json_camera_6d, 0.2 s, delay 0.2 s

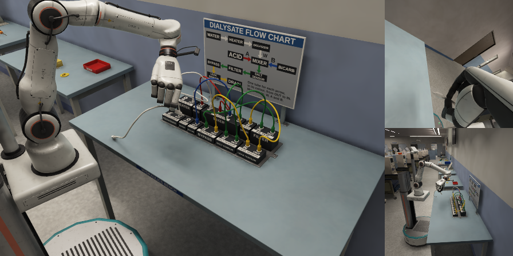R -83 -64 1148, -15 89 43, 15 45 -88, 0, tips 26 56 155, 27 74 157, 10 64 89, -14 61 79, -31 59 72. Base. Camera 836, -5 -82 -57
{"arm": {"position": [-0.083, -0.064, 1.148], "rotation": [0.978, 0.067, 0.196, 0.146, 0.448, -0.882], "gripper": 0.000, "thumb": [0.026, 0.056, 0.155], "index": [0.027, 0.074, 0.157], "middle": [0.010, 0.064, 0.089], "ring": [-0.014, 0.061, 0.079], "little": [-0.031, 0.059, 0.072]}, "base": [0.000, 0.000, 0.000]}

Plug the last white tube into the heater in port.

{"arm": {"position": [-0.133, -0.145, 1.215], "rotation": [0.782, 0.063, 0.621, 0.570, 0.332, -0.751], "gripper": 0.000, "thumb": [0.027, 0.075, 0.144], "index": [0.030, 0.056, 0.146], "middle": [0.010, 0.064, 0.089], "ring": [-0.014, 0.062, 0.079], "little": [-0.030, 0.059, 0.073]}, "base": [0.000, 0.000, 0.000]}
